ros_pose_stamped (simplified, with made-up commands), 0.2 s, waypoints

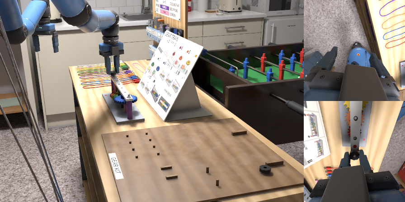R 508 173 115, 0 0 -100, -99 11 0, 28. L 349 538 174, 0 0 -100, 60 -80 0, 94. Base. Camera -214 -1207 524, 52 78 -34, 83 -56 -3
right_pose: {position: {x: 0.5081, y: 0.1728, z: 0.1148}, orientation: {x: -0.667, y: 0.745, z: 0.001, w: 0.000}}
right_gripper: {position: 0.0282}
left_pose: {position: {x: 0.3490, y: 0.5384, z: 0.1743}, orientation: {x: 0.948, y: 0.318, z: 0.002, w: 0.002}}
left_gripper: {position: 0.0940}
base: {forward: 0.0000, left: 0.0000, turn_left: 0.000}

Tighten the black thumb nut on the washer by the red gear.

right_pose: {position: {x: 0.5083, y: 0.1721, z: 0.1135}, orientation: {x: -0.664, y: 0.748, z: 0.001, w: 0.000}}
right_gripper: {position: 0.0432}
left_pose: {position: {x: 0.3493, y: 0.5381, z: 0.1744}, orientation: {x: 0.948, y: 0.318, z: 0.001, w: 0.002}}
base: {forward: 0.0000, left: -0.0001, turn_left: 0.000}
